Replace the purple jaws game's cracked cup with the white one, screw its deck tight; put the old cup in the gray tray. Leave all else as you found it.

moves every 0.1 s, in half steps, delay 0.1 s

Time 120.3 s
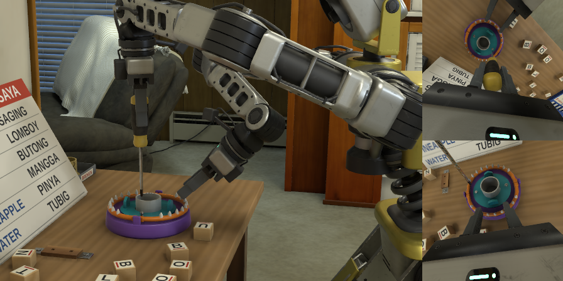C515 R486614577428568514519500598045e501551633 L466577570503600502519501402031e509531513

R496504501 L502504499
R484516503 L502514499
R475526505 L500524500
R475526505 L500524500499500498500
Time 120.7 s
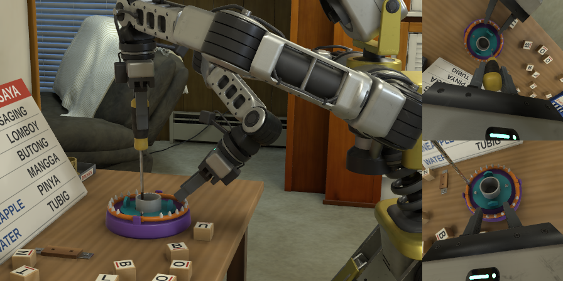C515 R483618578428568514519500598045e500553634 L467581570503600501519501402031e508532512

R478522505 L500518500
R480520504 L500510500
R483516504
R491508502
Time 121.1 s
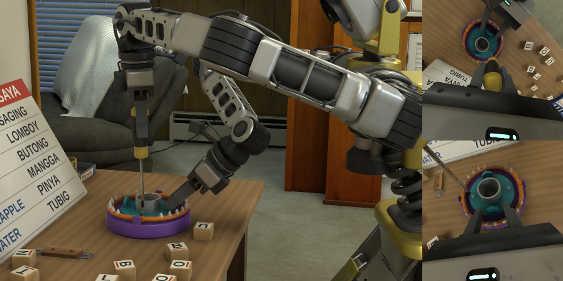C515 R479621579428568514519500598045e500555635 L466583570504600501519500402031e508534512

hold
hold
R500500500500500500460
R500500500500500500460
R500500500500500500460
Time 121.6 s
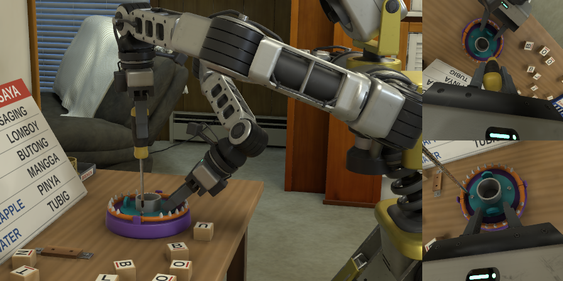C515 R479622579428568514519500598029e500555635 L467583570504600501519500402031e508534512

R500500500500500500490
R500500500500500500490
R500500500500500500490
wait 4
R500502500 L500508500
L498514501
L500516500
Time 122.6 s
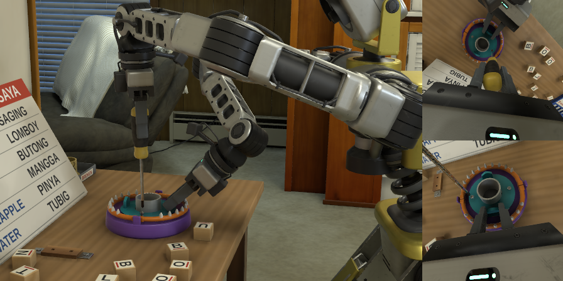C515 R479622579428568514519500598026e500555635 L467584570504600501519500402031e507534511

L500512500498508501500
L500508500498546501500
L500506500500584500500e495510504
L499504498500602500500
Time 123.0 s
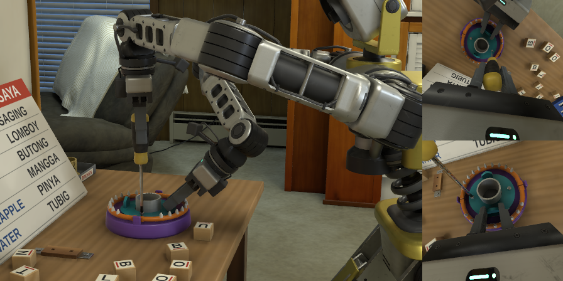C515 R479622579428568514519500598026e500556635 L466586570503600500485500401031e507536512

L500504500499606498500
L500504500499606498500e497510503
L500504500502606499500
L500504500502606499500
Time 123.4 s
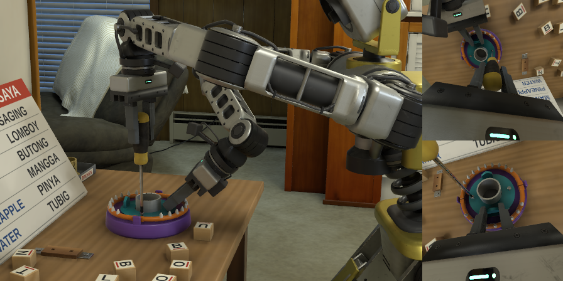C515 R479622579428568514519500598026e500556635 L466586570502600497425500434031e506538512

L500504500499608498500e499508498
L500504500499608498500
L500504500500606497500
L500504500500606497500e499508493
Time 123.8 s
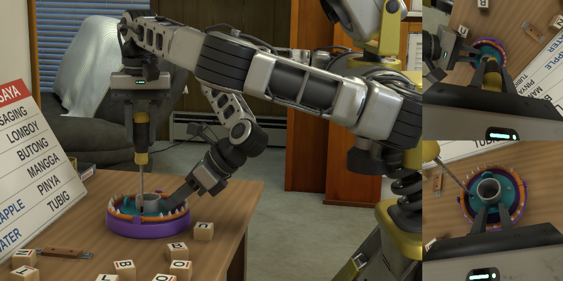C515 R479622579428568514519500598026e500556635 L466586570499600496400500509031e505541512

L502504499502606499500
L502504499500606500500
L500504500499606498500e499512493
L500504500499606498500
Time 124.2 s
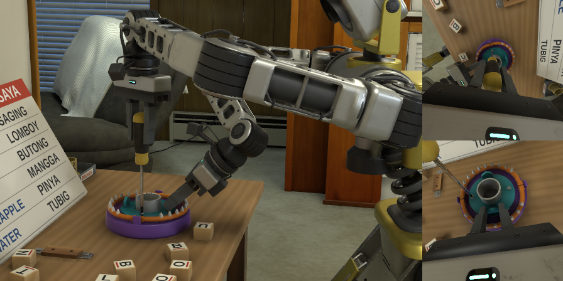C515 R479622579428568514519501598026e500556635 L466586570496600498446500584031e505542510

L500504500500606497500
L500504500500606497500e501508492
L500504500499606498500
L502504499499606498500
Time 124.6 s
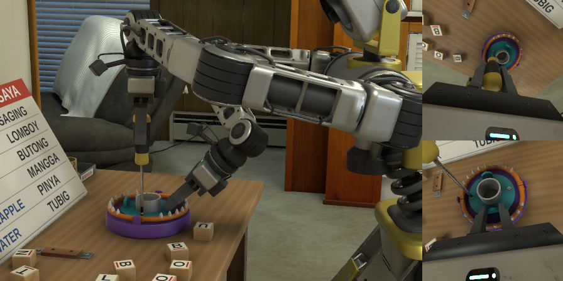C515 R479622579428568514519500598026e500556635 L466586570496600501523500597031e504544509

L502504499499600498500
L502504499499562498500
hold
L500504500500504497500
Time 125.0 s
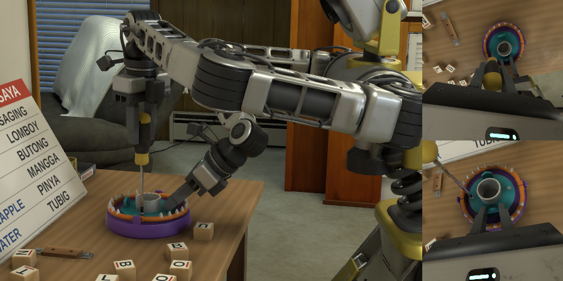C515 R479622579428568514519500598026e500556635 L466586570497600502565501576031e504546508

Le502496499
hold
L502504499
L502502499500496500500
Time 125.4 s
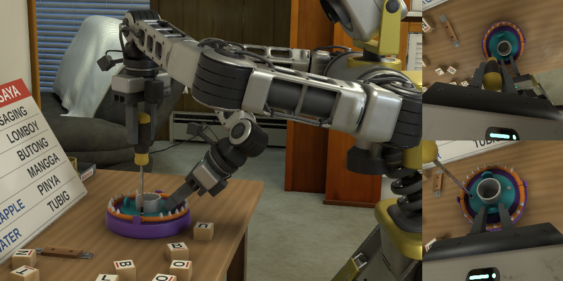C515 R479622579428568514519500598026e500555635 L466586570497600502566501575031e504545508

L500498500500484500500
L500496500500468500500
L500496500500436500500
L499498498500406500500e503488503
